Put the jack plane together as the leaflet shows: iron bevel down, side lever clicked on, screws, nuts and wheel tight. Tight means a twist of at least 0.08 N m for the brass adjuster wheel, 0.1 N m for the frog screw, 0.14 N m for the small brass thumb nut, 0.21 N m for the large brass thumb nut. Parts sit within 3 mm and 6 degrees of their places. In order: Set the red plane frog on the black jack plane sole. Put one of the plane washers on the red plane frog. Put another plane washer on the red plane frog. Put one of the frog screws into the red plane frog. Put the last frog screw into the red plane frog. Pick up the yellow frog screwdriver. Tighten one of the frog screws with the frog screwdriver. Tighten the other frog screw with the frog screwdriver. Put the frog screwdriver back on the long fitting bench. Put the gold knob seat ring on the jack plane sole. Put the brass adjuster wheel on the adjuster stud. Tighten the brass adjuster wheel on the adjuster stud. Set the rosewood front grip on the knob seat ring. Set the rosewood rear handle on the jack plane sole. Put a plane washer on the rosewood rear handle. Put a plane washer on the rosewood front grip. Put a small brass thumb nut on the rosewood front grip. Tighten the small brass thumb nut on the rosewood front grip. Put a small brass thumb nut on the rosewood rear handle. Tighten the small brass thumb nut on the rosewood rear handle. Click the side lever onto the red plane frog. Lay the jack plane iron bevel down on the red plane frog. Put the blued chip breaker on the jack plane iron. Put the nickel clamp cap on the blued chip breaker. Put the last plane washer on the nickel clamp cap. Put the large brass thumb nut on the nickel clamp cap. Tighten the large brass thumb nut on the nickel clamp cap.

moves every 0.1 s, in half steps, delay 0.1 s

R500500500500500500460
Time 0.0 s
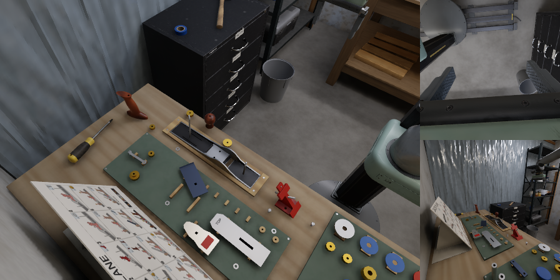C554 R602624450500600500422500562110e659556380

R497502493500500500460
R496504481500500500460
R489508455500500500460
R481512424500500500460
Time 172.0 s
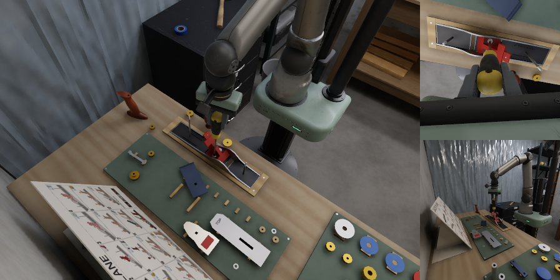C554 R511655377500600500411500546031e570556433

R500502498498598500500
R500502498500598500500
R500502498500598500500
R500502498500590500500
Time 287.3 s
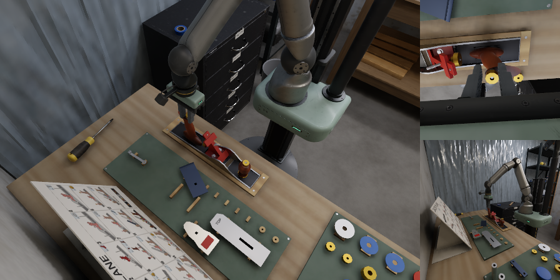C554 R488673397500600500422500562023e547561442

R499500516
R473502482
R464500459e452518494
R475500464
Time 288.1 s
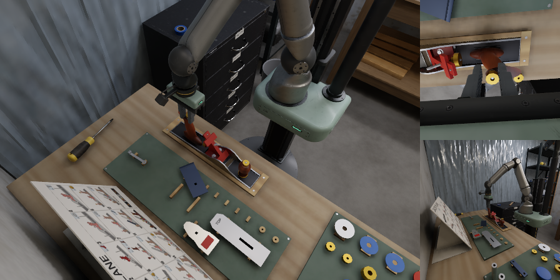C554 R489673397500600500422500562023e546561443

R497500514
R473502482
R466500460
R475500464
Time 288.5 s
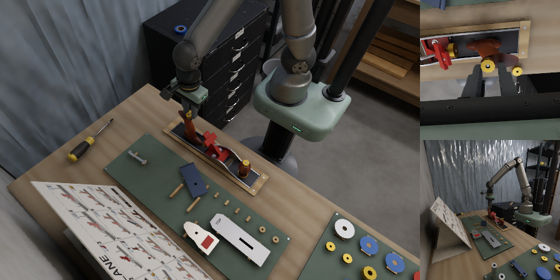C554 R490673400500600500421500562024e548561444

R501500486
R527500518
R534500540
R523500536
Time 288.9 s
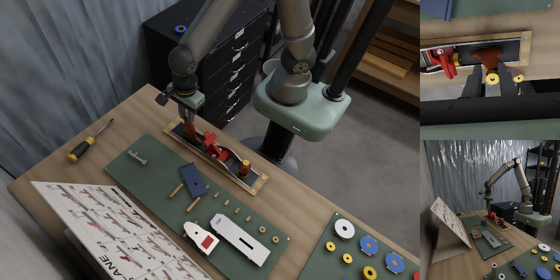C554 R489673397500600500422500562023e546561443

R499500514
R473502484
R466500460
R475500464
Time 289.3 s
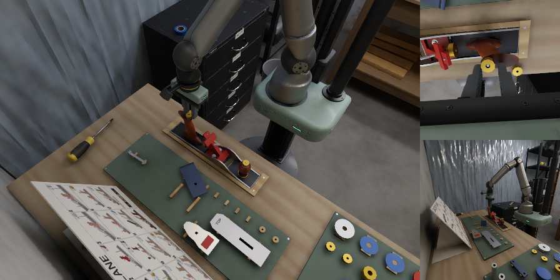C554 R490673400500600500421500562024e548561443

R499500485
R525500518
R536500541
R523500536
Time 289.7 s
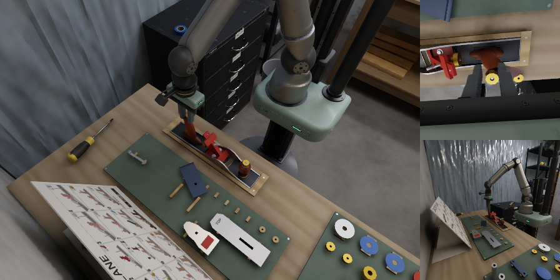C554 R488673397500600500422500562024e546561442

R497500514
R473502482
R466500460e454520494
R475500464
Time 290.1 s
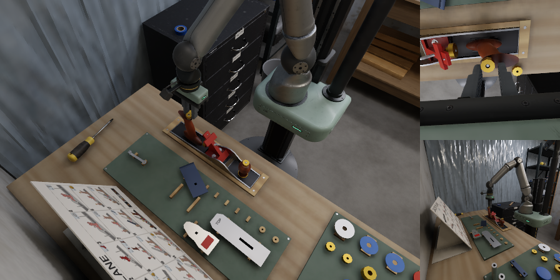C554 R490673400500600500421500562024e548561443

R501500486
R527500516
R534500540
R523500538
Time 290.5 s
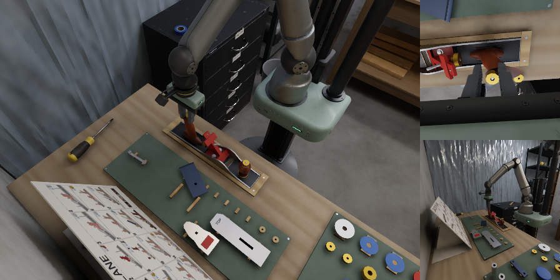C554 R489673397500600500422500562023e546562443

R497500514
R473502482
R466500460
R475500464
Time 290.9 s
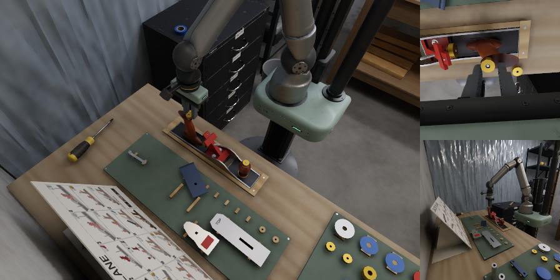C554 R490673400500600500421500562024e548561444

R499500485
R525500518
R534502540
R523500538
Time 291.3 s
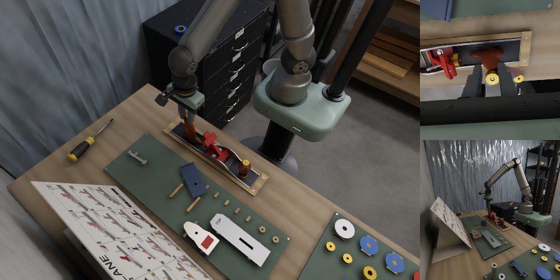C554 R488673397500600500422500562024e546562443

R499500516
R475502482
R464500459
R475500464
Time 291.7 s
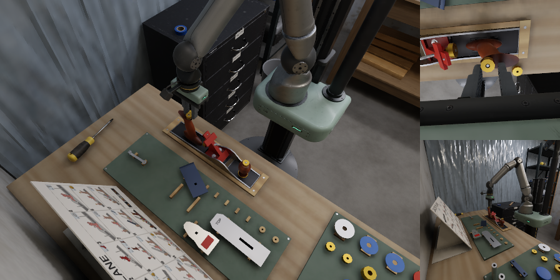C554 R490673400500600500421500562024e548561444

R498500481
hold
hold
hold
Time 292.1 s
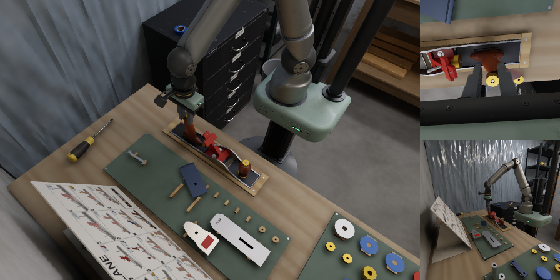C554 R487673395500600500422500562023e544562442

hold
R520500523
R535500544
R525500538
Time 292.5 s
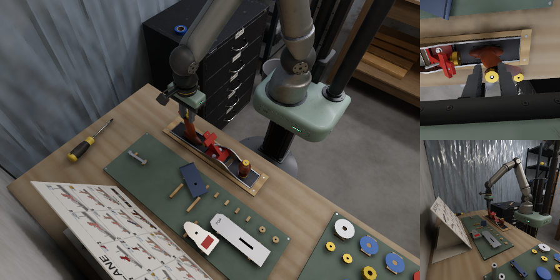C554 R489673398500600500422500562024e546562443

R497500514
R473502484
R466500460e452518494
R475500464
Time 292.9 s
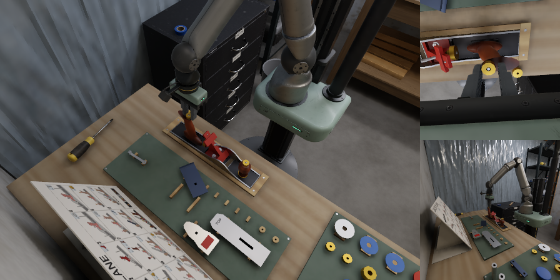C554 R489673398500600500421500562023e548561443

R501500486
R527500516
R534502540
R523500538
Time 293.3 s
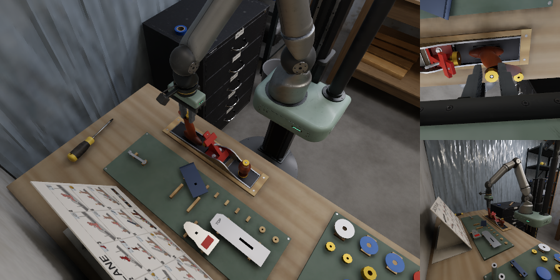C554 R489674398500600500422500562024e546562443

R499500514
R475502482
R466500460
R475500464
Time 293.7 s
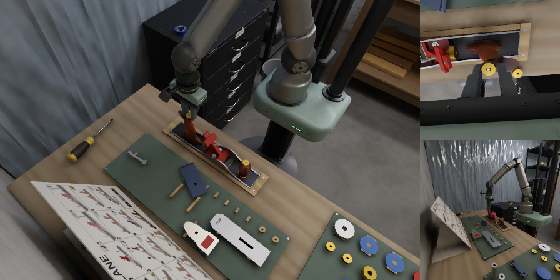C554 R489674398500600500421500562023e547561444

R501500486
R527500518
R534500540
R523500538
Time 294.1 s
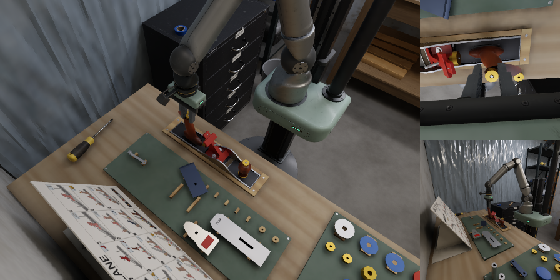C554 R490674398500600500422500562024e546562443

R497500514
R473500482
R466500460
R475500464
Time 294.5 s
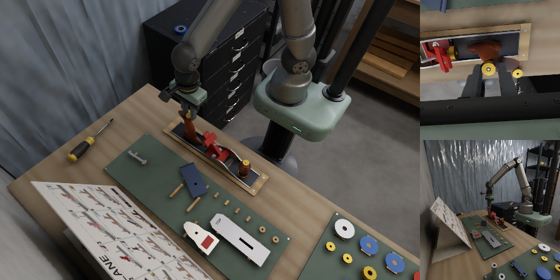C554 R489674398500600500421500562024e547561444

R499500484
R513500507
R513500523
R512500521
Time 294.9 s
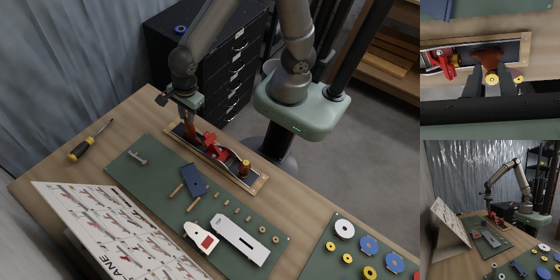C554 R488674397500600500421500562023e545562442

hold
hold
R500500500500500500493
hold
hold
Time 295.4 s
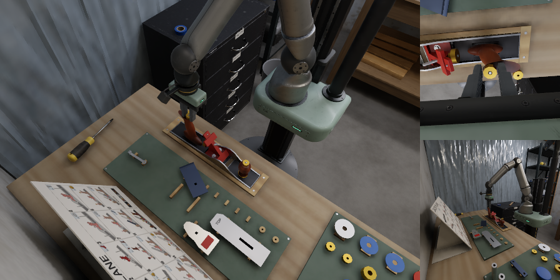C554 R489674398500600500422500562023e547561443

hold
hold
R500500500500500500493
hold
R500500500500500500493
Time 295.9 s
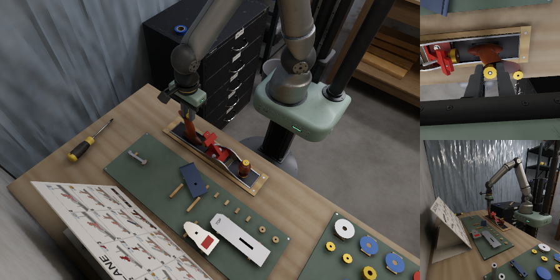C554 R489674398500600500422500562018e547561443

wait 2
R500500500500536500500
R500500500500572500500
R500500500500584500500e503500495
R500500500500578500500
